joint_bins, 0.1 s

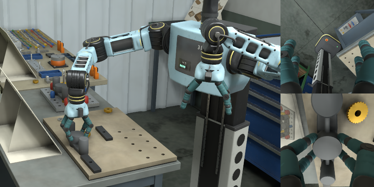R joints 71 44 -81 89 -104 85 61, 515 -213 63, 0 0 -100, -96 29 0, 34, tips 20 -25 130, 19 26 131, -19 28 131, -19 -28 131. L joints 116 66 -90 102 106 -110 164, 434 317 334, 0 0 -100, 57 -82 0, 112, tips 19 66 131, 19 -66 131, -19 -66 131, -19 66 131. Torso joints 754. Base. Camera 1463 1096 831, -65 -67 -35, -73 68 5

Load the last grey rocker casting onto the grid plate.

132 131 131 134 131 134 131 44 128 129 127 128 127 127 128 126 127 128 130 127 128 129 128 129 128 128 128 255 128 128 128 128 128 128 128 128 128 128 128 128 128 128 128 128
